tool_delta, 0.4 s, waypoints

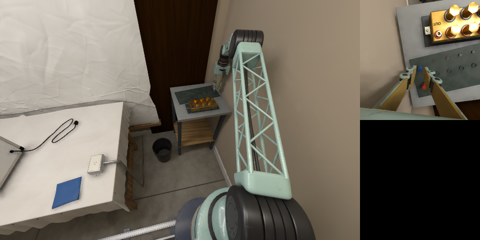R 358 776 1060, -1 100 0, -100 -1 7, 28. Camera 859, 0 77 64, 100 0 0

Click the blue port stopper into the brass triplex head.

R499499508501499472500
